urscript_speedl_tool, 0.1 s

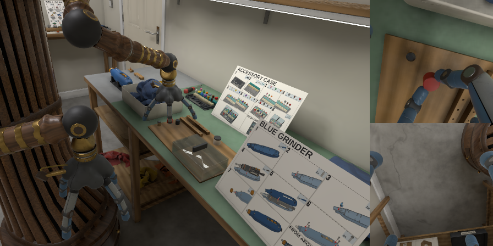R -232 607 540, 0 100 0, 34 0 94, 195, tips 0 -110 179, 109 0 179, 0 109 179, -109 0 179. L -31 606 1095, 7 100 6, -7 -5 100, 23, tips 0 21 178, 123 0 174, 0 -22 178, -122 0 173. Base. Camera 663, 4 50 87, 100 -7 0

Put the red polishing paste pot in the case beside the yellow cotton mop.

speedl(in_tool([0.000, 0.000, 0.000, 0.00, 0.00, 0.00]), a=5) # right
rq_move(0) # right
set_thumb([0.000, 0.000, 0.000]) # right
set_index([0.000, 0.000, 0.000]) # right
set_middle([0.000, 0.000, 0.000]) # right
set_ring([0.000, 0.000, 0.000]) # right
speedl(in_tool([-0.070, 0.084, -0.165, 0.02, 0.02, 0.00]), a=5) # left
rq_move(244) # left
set_thumb([0.000, 0.000, 0.000]) # left
set_index([-0.023, 0.000, 0.012]) # left
set_middle([0.000, 0.000, 0.000]) # left
set_ring([0.000, 0.000, 0.000]) # left
set_base([0.000, 0.000, 0.00])
